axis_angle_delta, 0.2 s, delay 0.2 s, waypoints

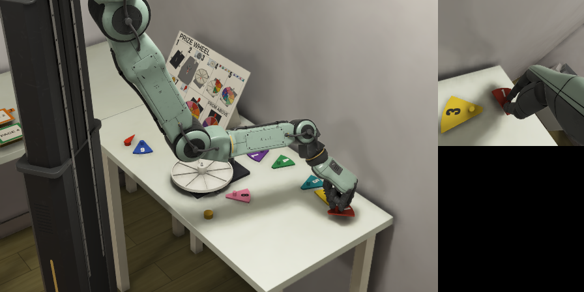R 573 315 50, 0 0 -100, 99 -16 0, 0, tips 20 42 149, 22 68 150, 8 52 77, -13 50 69. Base. Camera 735 -1331 1367, -25 79 -56, 95 30 0

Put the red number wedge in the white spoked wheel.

position: -9.5 2.2 1.6; rotation: 0.00 0.00 1.00 3.0; gripper: 0.0; thumb: 0.1 0.6 -0.2; index: 0.1 -0.7 -0.2; middle: 0.0 0.1 -0.2; ring: 0.0 0.2 -0.2
base: 0.0 0.0 0.0
